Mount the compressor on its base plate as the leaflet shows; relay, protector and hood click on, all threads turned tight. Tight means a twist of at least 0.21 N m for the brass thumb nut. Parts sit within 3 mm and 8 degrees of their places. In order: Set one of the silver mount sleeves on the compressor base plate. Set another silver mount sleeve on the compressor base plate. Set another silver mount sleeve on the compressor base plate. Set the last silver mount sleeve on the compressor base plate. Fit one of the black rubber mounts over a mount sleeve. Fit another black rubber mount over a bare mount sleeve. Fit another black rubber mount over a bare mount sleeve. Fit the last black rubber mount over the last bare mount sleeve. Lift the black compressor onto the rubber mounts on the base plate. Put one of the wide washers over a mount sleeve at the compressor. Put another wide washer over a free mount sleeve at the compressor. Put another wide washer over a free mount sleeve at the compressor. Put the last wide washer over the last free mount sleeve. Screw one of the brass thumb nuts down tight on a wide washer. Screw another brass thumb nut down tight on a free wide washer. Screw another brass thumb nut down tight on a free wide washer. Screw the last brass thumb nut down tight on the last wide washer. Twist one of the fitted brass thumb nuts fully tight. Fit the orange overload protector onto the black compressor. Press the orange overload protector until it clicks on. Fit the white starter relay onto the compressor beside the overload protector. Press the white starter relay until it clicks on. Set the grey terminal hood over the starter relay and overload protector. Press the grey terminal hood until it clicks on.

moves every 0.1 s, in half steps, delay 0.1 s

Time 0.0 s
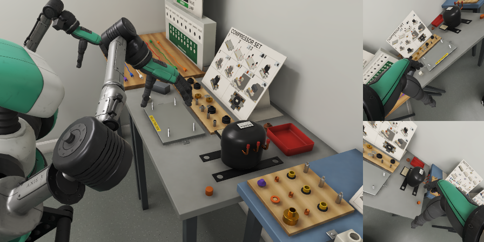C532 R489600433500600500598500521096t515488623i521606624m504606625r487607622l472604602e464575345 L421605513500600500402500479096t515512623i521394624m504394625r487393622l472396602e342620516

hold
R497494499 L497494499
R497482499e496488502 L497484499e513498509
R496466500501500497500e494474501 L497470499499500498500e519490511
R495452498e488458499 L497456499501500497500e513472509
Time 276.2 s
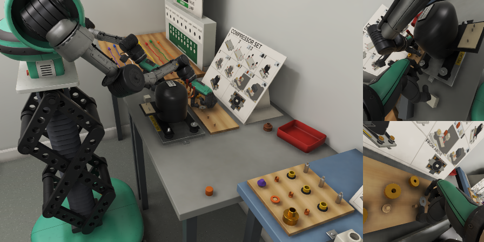C532 R523668534497598480599500484019t517523606i517571607m506543574r490541566l479539560e454606475 L470650546500600500403500524020t517477607i517429608m507456574r490460566l479461559e383602610

Rt500505500i500496501
R498510501
hold
Ri501496501
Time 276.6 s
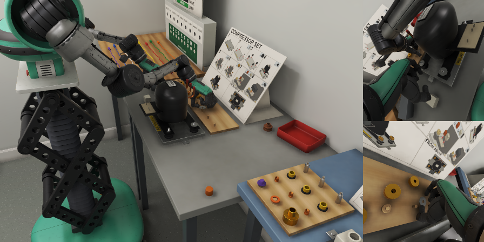C532 R523668534497598480599499484016t517525606i517570607m506543574r490541566l479539560e454606475 L470650546500600500403500524020t517477607i517429608m507456574r490460566l479461559e383602610

hold
Rt501502500
Rt501502500i501496501
Rt501503500
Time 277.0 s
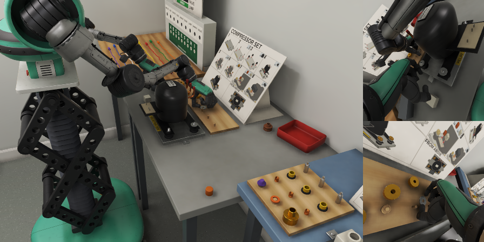C532 R523668534498598480599499484014t517527606i517569607m506543574r490541566l479539560e455606475 L470650546500600500403500524020t517477607i517429608m507456574r490460566l479461559e383602610

Ri500496501
Rt500503500i500500501
hold
hold
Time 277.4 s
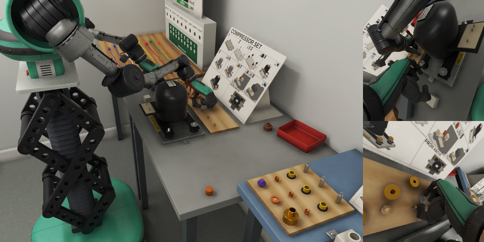C532 R523667534498598480599499484011t517530606i517568607m506543574r490541566l479539560e455606475 L470650546500600500403500524020t517477607i517429608m507456574r490460566l479461559e383602610

Rt500502500i500500501
Ri500500501
Rt500498500
Rt500499499i500498500m500500499r500500499l500500499
Rt500501499i500496500m500500497r500500497l501500497
hold
Rm500500497r500500497l501500497
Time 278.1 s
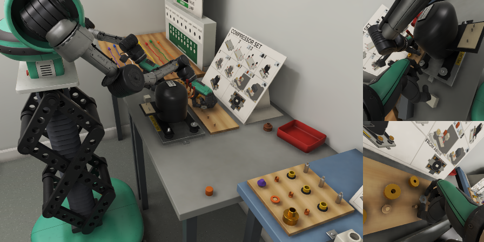C532 R523668534498598480599499484011t517531605i517569606m506543573r490541565l479539559e454606475 L470650546500600500403500524020t517477607i517429608m507456574r490460566l479461559e383602610

Rm500500497r500500497l500500497
Rm500500497
Ri500497500m500500497r500500497l500501498
Rm500500497r500500497l500501498
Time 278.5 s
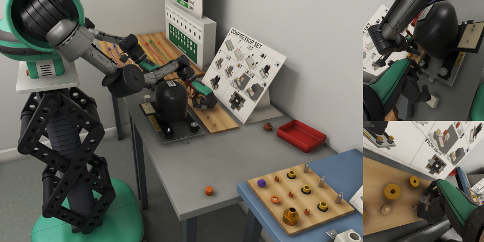C532 R523668534498598480599499484010t517532605i517569606m506544569r490540561l479539555e454606475 L470650546500600500403500524020t517477607i517429608m507456574r490460566l479461559e383602610

Rm500500497
Rr500501498l500501499
Rm500501498l500501499
R495504503r500501499
R495500503r500501499
R496486502
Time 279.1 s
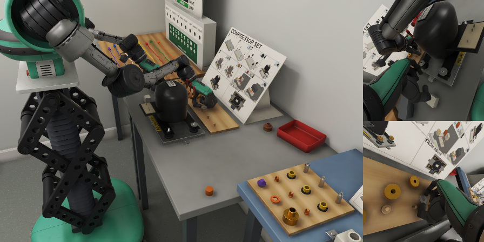C532 R523668534497598480599499484010t517531605i517569606m506544565r490541558l478541552e454606475 L470650546500600500403500524020t517477607i517429608m507456574r490460566l479461559e383602610

R497464499e510496489
R507440488500498500500t501502500e517494474
R522426467500496500500i500498500e522494458
R537428442498494501500m500500501r500500501l501500501
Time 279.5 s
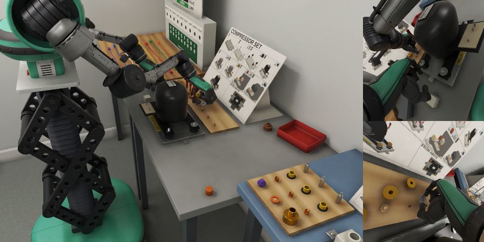C532 R523661533497598480599500485010t517531606i517568607m506545565r490542557l478541552e456605473 L470650546500600500403500524020t517477607i517429608m507456574r490460566l479461559e383602610

R547442422498492501500t500502499
R542458407500490500500t500503499i501497499
R523468396500488500500t499501499i500498499
R496478391500484500500t500501499m500500501r500500501l500499501
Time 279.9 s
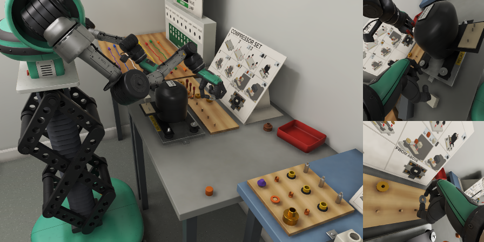C532 R531649519498598479600500490010t518531606i517568607m506545565r490542558l479541553e460605459 L471650546500600500403500524020t517477607i517429608m507456574r490460566l479461559e383602610

R474486390500482500500m500499502e474498377
R454496395500482500500i500499500r500500501e464490373
R441502404498482501500l500500501
R425512418498480501500t500502499i500498499
